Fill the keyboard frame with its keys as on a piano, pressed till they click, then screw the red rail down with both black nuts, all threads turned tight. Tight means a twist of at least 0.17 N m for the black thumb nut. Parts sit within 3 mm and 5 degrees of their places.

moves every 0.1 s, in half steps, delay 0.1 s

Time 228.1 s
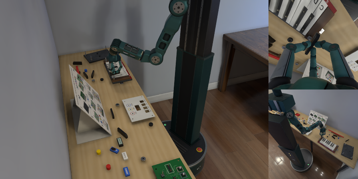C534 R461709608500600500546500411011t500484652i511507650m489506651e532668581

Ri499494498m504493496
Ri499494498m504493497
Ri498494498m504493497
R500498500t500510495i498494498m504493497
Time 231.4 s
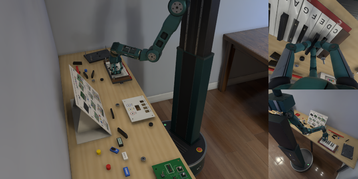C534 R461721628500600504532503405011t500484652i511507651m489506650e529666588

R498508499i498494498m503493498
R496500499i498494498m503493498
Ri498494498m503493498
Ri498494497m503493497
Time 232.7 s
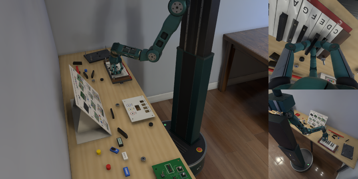C534 R461722628500600504532503405014t500482653i513507651m489506650e529666588

R500496500
hold
hold
hold
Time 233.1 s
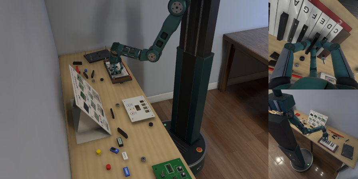C534 R461721628500600504532503405016t500482652i514508651m487507650e529666588

R500482500
R498468501
R490472506505502504500i501500500m499501500
R484488512509502505500t500499501i502501501m497501502
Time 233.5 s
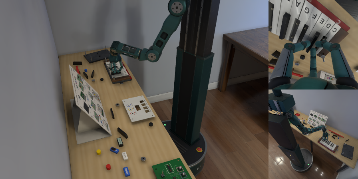C534 R461718628500600504532503405016t500482652i514508651m487508650e528666588

R480496513511502505500
R483500510510500503500i502501501m497502501
R490504506506500502500i502501501
R498510501m499501500
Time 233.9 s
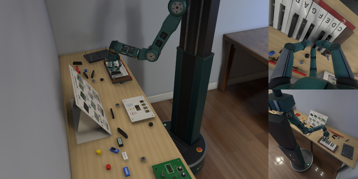C534 R457716631497599511531511405020t500481653i515509652m484509652e527665588

R500514500
R501514498
R502518499500500500500
R505522497m497502503
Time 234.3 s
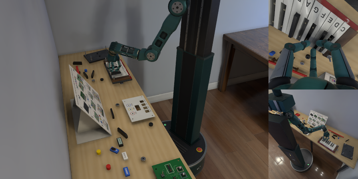C534 R456718631496599512530512405020t500481653i517510652m486508650e526665588

R503524497
R503528497m495503504
R505528497m494503504
Rm495503503
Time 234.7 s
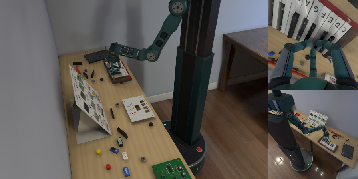C534 R456720631496599512530512405019t500481653i515509651m485509651e526665587

Ri503502502m494503503
hold
R504516499m493504504
R504502499i504502503
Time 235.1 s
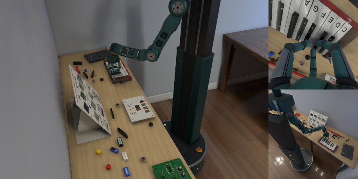C534 R456720631495599512530512406019t500481653i515509651m485509651e527665587

R504488499
R506484502i504502502m493504503
R512486503i500500499m498501500
R516496502i499499499m503498498
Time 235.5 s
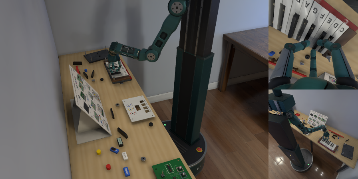C534 R457718631496599511530512405027t500481653i519511654m479512655e527665587

R516504502
Rm504498498
R501502502
hold
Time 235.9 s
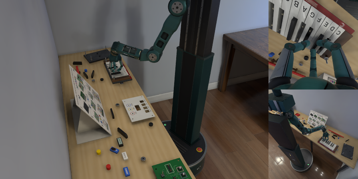C534 R460718632496599511530512405023t500480653i518510653m482510653e530666587

hold
R500502500
R500506500
R500510500
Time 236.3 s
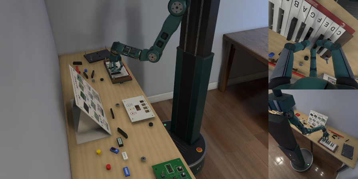C534 R460718632496599511530512405023t500480653i517510653m483510653e530666587

R500510500
R502510499
R503512497
R501516496
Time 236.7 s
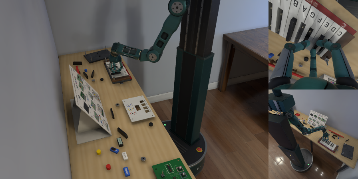C534 R460720632496599512530512406022t500480653i517510652m483510652e530666587

R501520496
hold
Ri500500501
Rm500500501
hold
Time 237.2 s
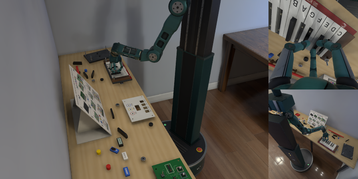C534 R460720632496599512530512406022t500480653i517510652m483510652e529666587

R501516496t500497500i503502501m497502501
R502494494500498500500t500496500i504502501m495503501
R502468486500496500500i505503501
R499446465500486500500i503502501
R503442437499474498500m499500500
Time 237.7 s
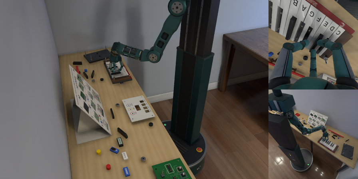C534 R460717631496599512532512406030t500477653i520511653m480512653e530667586

R506452404497462497500i499500500
R507464377497452497500
R506482365497446497500
R503496362495444496500
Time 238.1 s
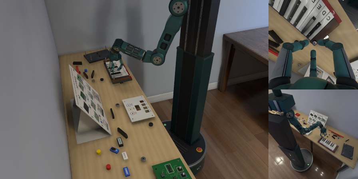C534 R461707612495599509555511417031t500477653i521512653m479512653e536669581

R503506362495442496500
R505510362495442496500
R505512360495444495500
R503514360495444495500
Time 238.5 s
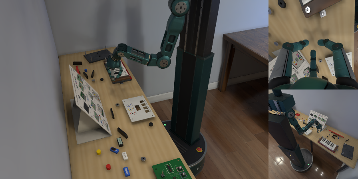C534 R462707582494600505584507447031t500477653i521512653m479512653e543671575

R503516360497444495500
R503518362497444497500
R503522362497444495500
R502524364497444495500
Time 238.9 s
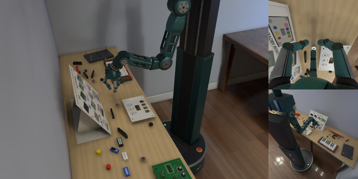C534 R463710553497600502599504485031t500477653i521512653m479512653e542670570

R503526376497450495500
R503530397497458497500
R501530430499472498500
R500528461498484499500
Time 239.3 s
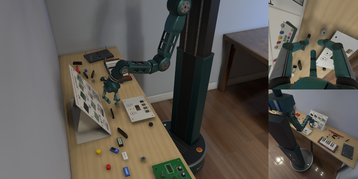C534 R464716525500600501597500524031t500477653i520512653m479512653e537668562

R501518482
R500508494498498499500
hold
hold
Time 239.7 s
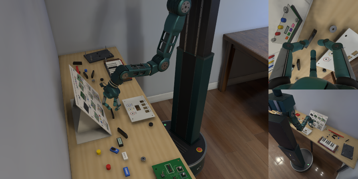C534 R464719522500600501596500528031t500477653i520512653m479512653e537668561

hold
R494510498
R490518497
R490524497
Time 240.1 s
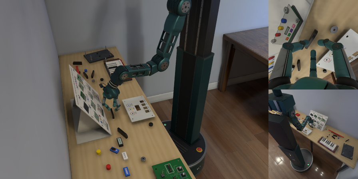C534 R463721521500600500596500528031t500477653i520512653m479512653e536668561

R492528498499500502500
R496526499
R500520500
R500512500
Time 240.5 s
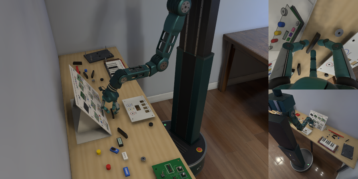C534 R462726521500600500596500529031t500477653i520512653m479512653e535667560

hold
R500500500
hold
Rt500503500i497498500m503498500
Rt500506500i495497500m508495500
Ri495497500m505497500
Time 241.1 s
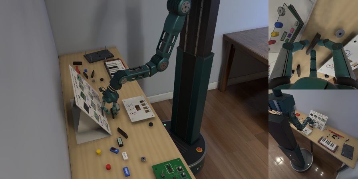C534 R462727521499600500596500528030t500477653i520512653m479512653e535667560

Rt500506500i495497500m505497500
Rt500502499i497498499m503498499
Rt500505498i493496497m507496497
Rt500508496i490494494m511494494
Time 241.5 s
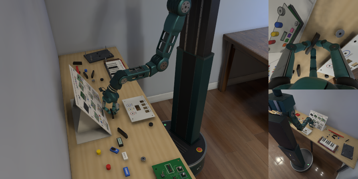C534 R462727521499600500596500528017t500483653i515509653m485509653e535667560

Rt500509496i489494494m511494494
Rt500509496
hold
hold
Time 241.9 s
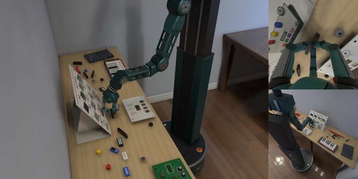C534 R462727521500600500596500528011t500484652i511506651m489506651e535667560

R500486500
R500468500
R496444507500504500500
R492432521500508500500
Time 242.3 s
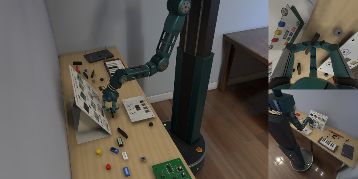C534 R462724521499600500596501529010t500484652i511506651m489506651e535667560

R477438560500522500500
R464454600500534500500
R460468624500542500500
R461478628500544500500
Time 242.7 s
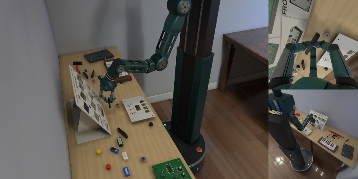C534 R457712533499600500599501514010t500484652i510506651m490506651e534667563

R464486629500544500500
R468486630502544501500
R474488634502544501500
R476488632502542501500
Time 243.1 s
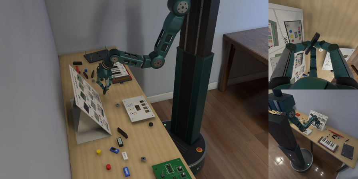C534 R450708561499600500598501481010t500484652i510506651m490506651e530667570

R482492634502542501500
R486492635502542501500
R490494636502542501500
R494496635504540501500
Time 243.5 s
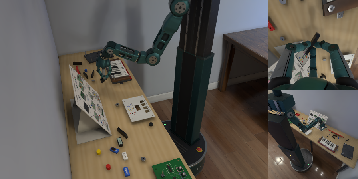C534 R445706590499600500588501452010t500484652i510506651m490506651e525665578

R498502634504540501500
R502508635502542501500
R507514635502542501500
R511516634502540501500
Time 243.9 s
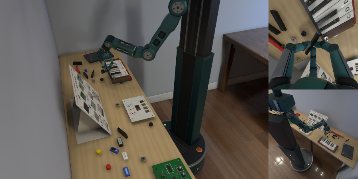C534 R445706619499600501569502428010t500484652i510506651m490506651e520662588

R515520633502540501500
R519524628504540501500
R518528607504534501500
R516530585501526502500
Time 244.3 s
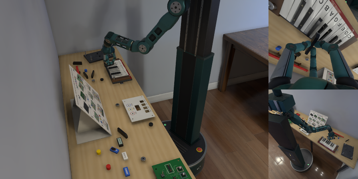C534 R448711647499600502544502410010t500484652i510506651m490506651e515655600

R510530555501516502500
R505526526502510501500
R502516509
R499506502
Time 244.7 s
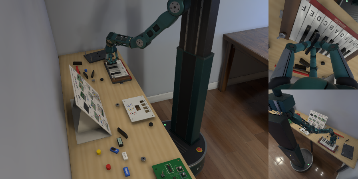C534 R451717660499600502531502405010t500484652i510506651m490506651e512650607

R500500500502500501500
hold
hold
hold
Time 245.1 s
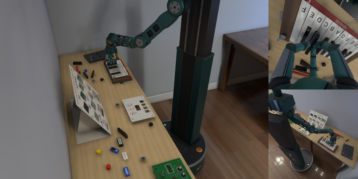C534 R451718661499600503530503405010t500484652i510506651m490506651e512650607

R499502498
R499504498499500502500
R500506500
R502508501499500502500
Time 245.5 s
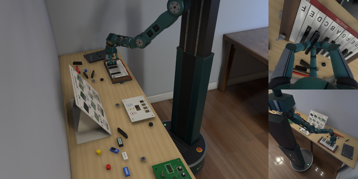C534 R450718660498600503530503405010t500484652i510506651m490506651e512650607

R500508500
R500508500
R499504504
R498504508
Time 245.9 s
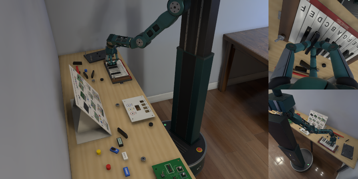C534 R450720660497600503530503405010t500483652i510506650m490506651e512650607

R498506506
R498504499
R501506496
R501510496
